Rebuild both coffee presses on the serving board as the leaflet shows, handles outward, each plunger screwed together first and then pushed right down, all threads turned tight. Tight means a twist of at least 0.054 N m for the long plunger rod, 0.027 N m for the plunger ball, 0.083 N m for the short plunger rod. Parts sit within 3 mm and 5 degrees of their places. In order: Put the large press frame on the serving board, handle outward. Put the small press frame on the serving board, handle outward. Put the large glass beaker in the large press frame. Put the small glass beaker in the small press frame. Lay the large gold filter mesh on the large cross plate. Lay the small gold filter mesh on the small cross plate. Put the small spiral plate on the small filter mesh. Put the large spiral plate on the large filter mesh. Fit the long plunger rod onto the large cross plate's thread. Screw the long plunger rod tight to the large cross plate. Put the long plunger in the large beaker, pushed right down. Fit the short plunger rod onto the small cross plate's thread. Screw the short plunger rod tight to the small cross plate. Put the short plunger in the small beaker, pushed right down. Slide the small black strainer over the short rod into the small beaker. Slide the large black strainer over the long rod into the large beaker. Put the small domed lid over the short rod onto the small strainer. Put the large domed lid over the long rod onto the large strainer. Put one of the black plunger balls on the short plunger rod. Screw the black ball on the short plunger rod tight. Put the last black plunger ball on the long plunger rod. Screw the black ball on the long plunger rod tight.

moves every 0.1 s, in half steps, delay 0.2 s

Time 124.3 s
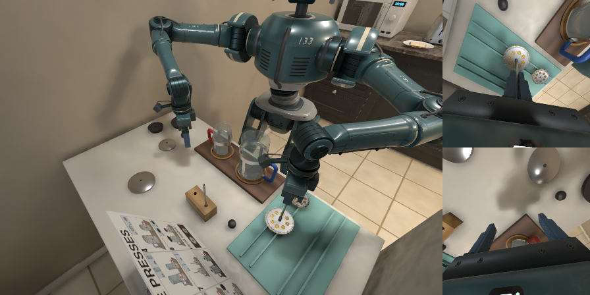C543 R466631405501600500477500597090e442550471 L545621326500600500552500586005e618565342

L502510499499624498500
L502510499499624498500
L502510499499622498500
L502510499500624500500
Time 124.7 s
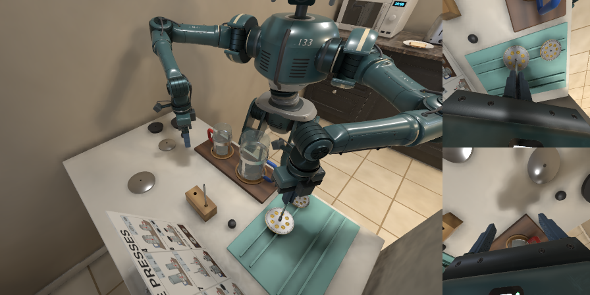C543 R466630405501600500477500597090e442551471 L545621326501600500599499513005e618564342

L502510499500624500500
L502510499500624500500
L502508499500606500510e500498500
L502504499500524500500e497494499
